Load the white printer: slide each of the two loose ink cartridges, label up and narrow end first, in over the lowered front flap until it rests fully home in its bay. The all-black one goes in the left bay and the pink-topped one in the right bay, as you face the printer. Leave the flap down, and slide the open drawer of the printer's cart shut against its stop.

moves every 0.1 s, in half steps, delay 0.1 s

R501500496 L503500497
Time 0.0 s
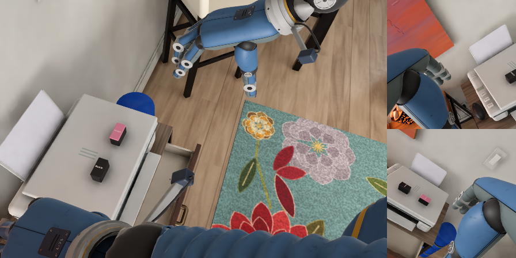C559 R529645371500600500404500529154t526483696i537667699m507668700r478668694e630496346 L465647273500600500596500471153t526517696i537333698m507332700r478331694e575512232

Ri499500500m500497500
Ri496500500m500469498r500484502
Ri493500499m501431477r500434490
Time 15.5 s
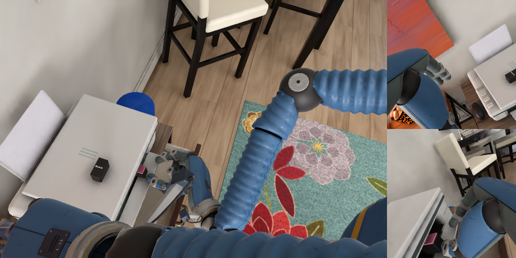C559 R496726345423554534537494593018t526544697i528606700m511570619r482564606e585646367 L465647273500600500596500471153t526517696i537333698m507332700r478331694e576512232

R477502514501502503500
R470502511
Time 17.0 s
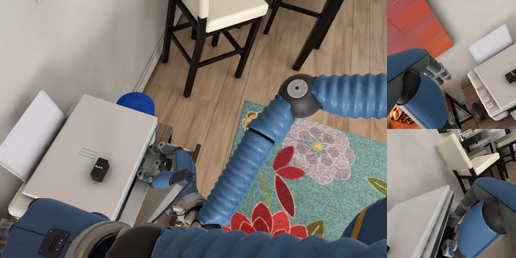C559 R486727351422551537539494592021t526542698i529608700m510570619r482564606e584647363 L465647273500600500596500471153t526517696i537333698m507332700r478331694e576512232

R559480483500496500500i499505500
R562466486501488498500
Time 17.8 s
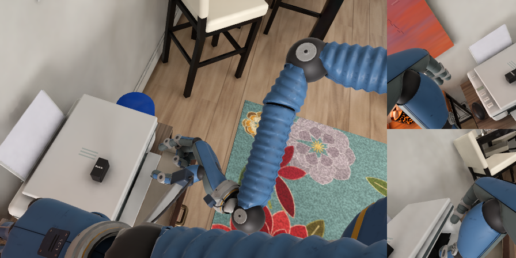C559 R499711347417554513511493599038t526530697i527619700m511570619r482564606e590631388 L465647273500600500596500471153t526517696i537333698m507332700r478331694e575512232

R488434502500454494500
R488434502500454496500
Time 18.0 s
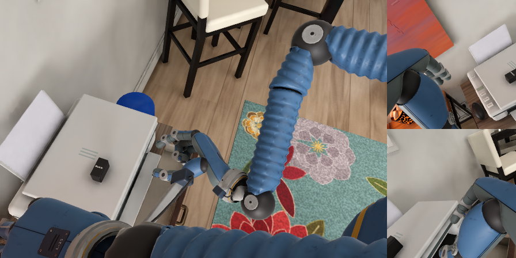C559 R498706346417555503498492600038t526530697i527619700m511570619r482564606e592623395 L465647273500600500596500471153t526517696i537333698m507332700r478331694e575512232

R486436503500454496500
R478444502500452496500
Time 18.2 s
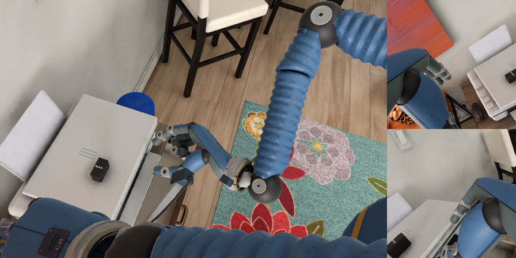C559 R497702346418556494488492599038t526530697i527619700m511570619r482564606e594619399 L465647273500600500596500471153t526517696i537333698m507332700r478331694e575512232

R467456502500452494500e553418567
R455468504500452494500e552430558
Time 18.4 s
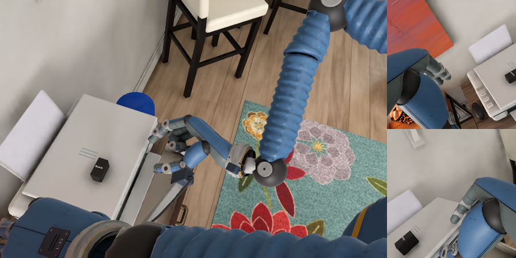C559 R495696346421558481471493596038t526530697i527619700m511570619r482564606e600608408 L465647274500600500596500471153t526517696i537333698m507332700r478331694e575512232

R447476504500452494500e548444547
R441480506500452496500e541446538
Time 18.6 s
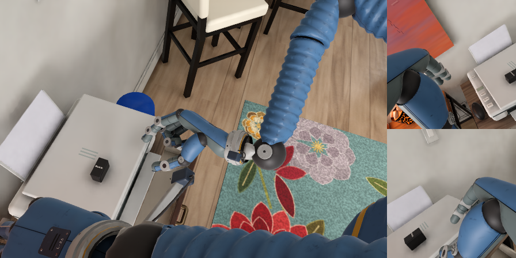C559 R492694345424559472461493592038t526530697i527619700m511570619r482564606e602605410 L465647274500600500596500471153t526517696i537333698m507332700r478331694e575512232

R439482506500452496500e535448531
R439480506501454496500e523456522
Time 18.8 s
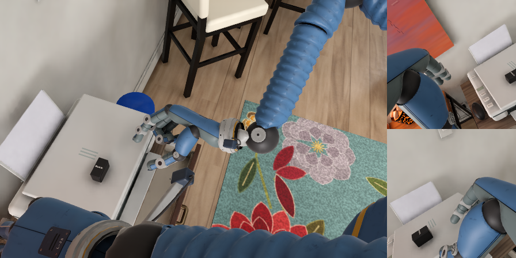C559 R486692345431560460446494584038t526530697i527619700m511570619r482564606e608599415 L465647274500600500596500471153t526517696i537333698m507332700r478331694e575512232

R441482506502454494500
R441482506502454494500
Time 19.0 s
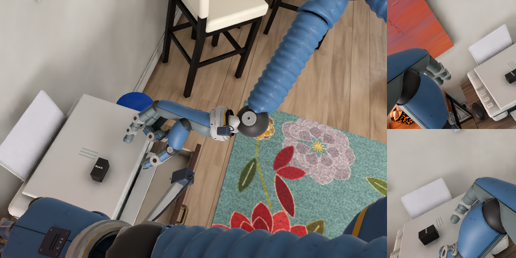C559 R481691344438561450435495575038t526530697i527619700m511570619r482564606e610596417 L465647274500600500596500471153t526517696i537333698m507332700r478331694e575512232

R438484509501454496500
R439492512501456496500
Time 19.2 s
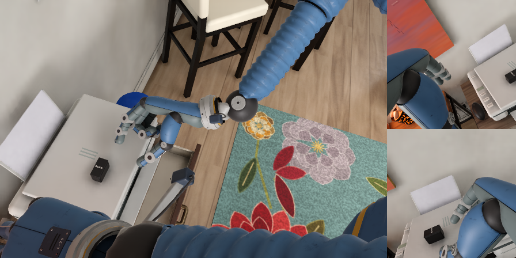C559 R476690344447562442424496565038t526530697i527619700m511570619r482564606e610594417 L465647274500600500596500471153t526517696i537333698m507332700r478331694e575511232

R439498516501456496500
R441504517501458496500
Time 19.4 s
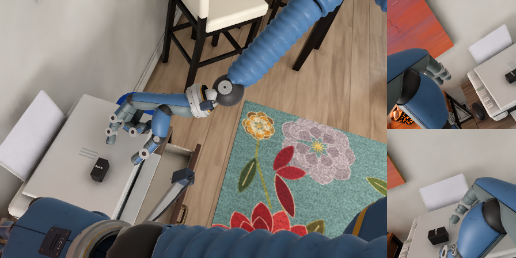C559 R471689345456563435416497554038t526530697i527619700m511570619r482564606e609595416 L465647274500600500596500471153t526517696i537333698m507332700r478331694e576511232

R446508521501460496500
R456508519503468497500
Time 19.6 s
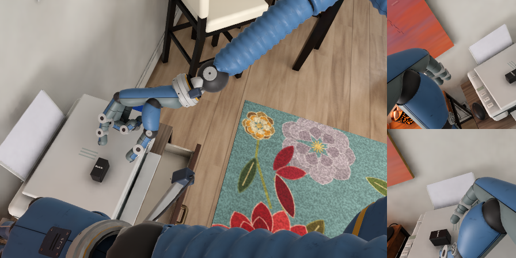C559 R467690346467563430409499542038t526530697i527619700m511570619r482564606e607599415 L465647274500600500596500471153t526517696i537333698m507332700r478331694e576511232

R468508515503478499500
R482504508502490501500
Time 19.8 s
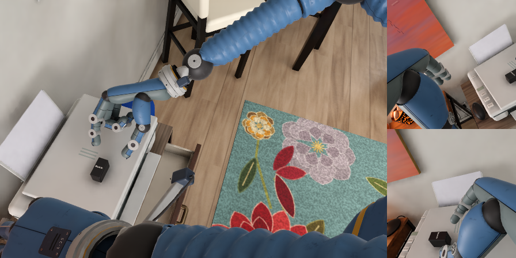C559 R464691347476564427405501531038t526530697i527619700m511570619r482564606e605603413 L465647274500600500596500471153t526517696i537333698m507332700r478331694e576511232

L502500494
R498500499501502503500
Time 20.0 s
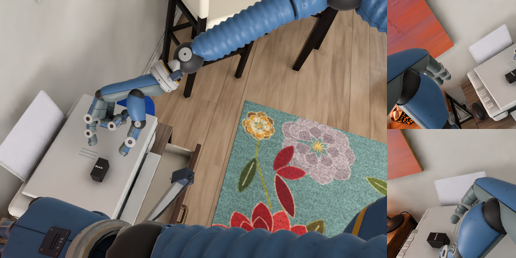C559 R462691348479564426404501528038t526530697i527619700m511570619r482564606e605604412 L465647274500600500596500471153t526517696i537333698m507332700r478331694e576511232

hold
hold
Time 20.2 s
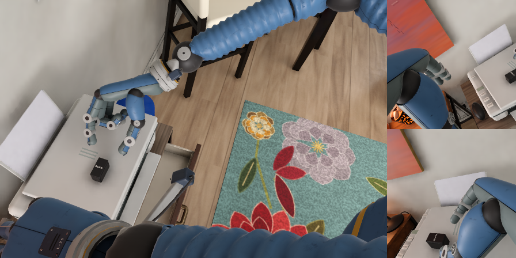C559 R462691348478564427404500528038t526530697i527619700m511570619r482564606e605605412 L465647273500600500596500471153t526517696i537333698m507332700r478331694e576511232

L501502498
R500506494t500507501i500495500
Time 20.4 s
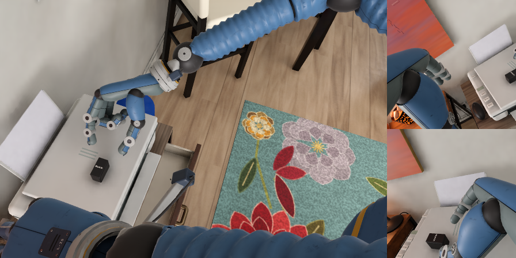C559 R462691348478564427404500529038t526530697i527619700m511570619r482564606e605605412 L465647273500600500596500471153t526517696i537333698m507332700r478331694e576511232

R499512487
R495524474t500507500i500495500
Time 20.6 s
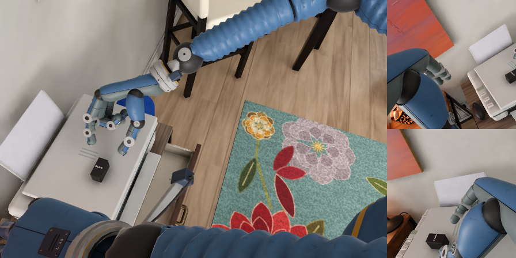C559 R462691348478564427404500529034t526534698i527617700m511570619r482564606e604605412 L465647274500600500596500471153t526517696i537333698m507332700r478331694e576511232

R492536462t500504500i500495500
R488542454t500505499i500497499
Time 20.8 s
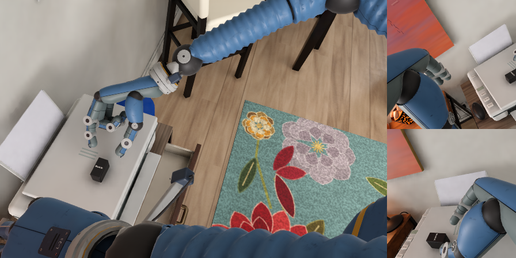C559 R461693346478564427404500528029t526537698i527614700m511570619r482564606e603607410 L465647274500600500596500471153t526517696i537333698m507332700r478331694e576511232

R488544456t501511498i501491498m500500497r500501497
R492536462t501503500i500497500m499500500r500500499
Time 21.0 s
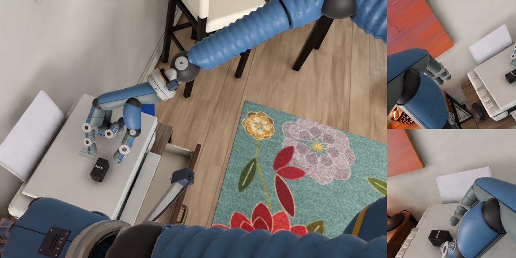C559 R460696343478564427404500528026t526539698i527612700m511570619r482564606e602609409 L465647273500600500596500471153t526517696i537333698m507332700r478331694e576511232

R495526474t501506499i501493499m500500497r500500497
R500516485t500494501i500503501m500501502r500500502
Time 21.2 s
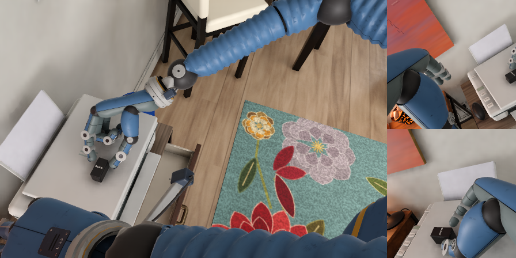C559 R459700340479564427404500528017t527545697i528608699m511570617r482565605e600612407 L465647273500600500596500471153t526517696i537333698m507332700r478331694e576511232

R501508492i499503501r500500502
Ri499504501
